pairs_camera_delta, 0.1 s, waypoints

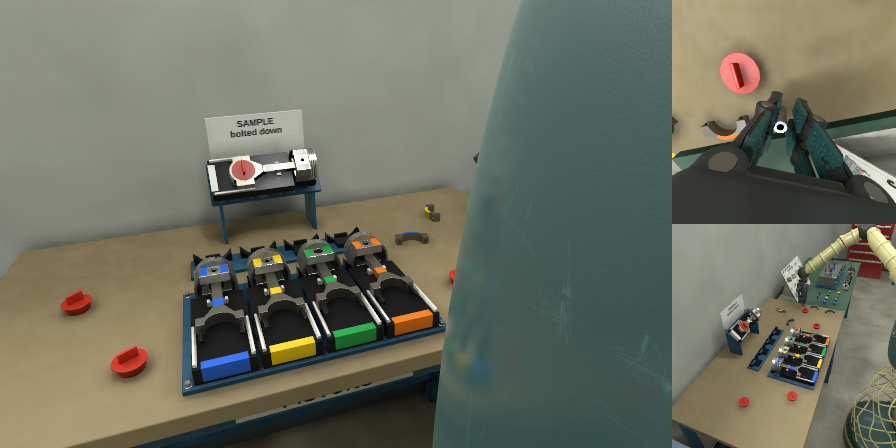R 410 -42 1058, 3 91 41, 21 -41 89, 17. Base. Camera 473, -4 -91 -41

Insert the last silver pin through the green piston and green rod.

position x=-20 y=-13 z=-16 rotation rx=-0.2 ry=-5.2 rz=-2.2 grip=-8 | base forward=+0 left=+0 turn_left=+0.0
